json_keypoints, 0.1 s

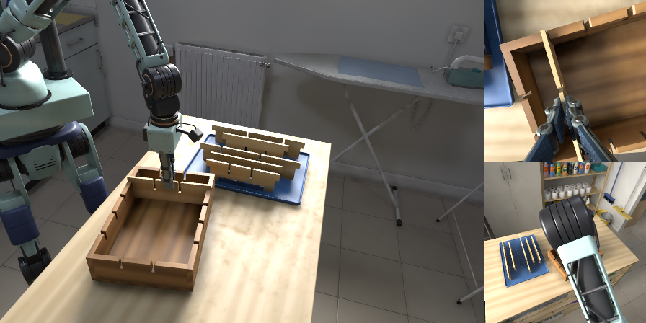R 480 202 93, 0 1 -100, 70 -71 0, 5. Base. Camera 1133 -160 699, -59 56 -59, 65 76 7
{"arm": {"points": [480.1, 201.3, 212.6, 471.4, 210.7, 92.7, 488.6, 193.1, 92.6]}, "base": [0.0, 0.0, 0.000]}

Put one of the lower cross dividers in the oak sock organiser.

{"arm": {"points": [480.0, 201.1, 196.6, 472.9, 209.1, 76.7, 487.1, 194.7, 76.6]}, "base": [0.0, 0.1, 0.000]}
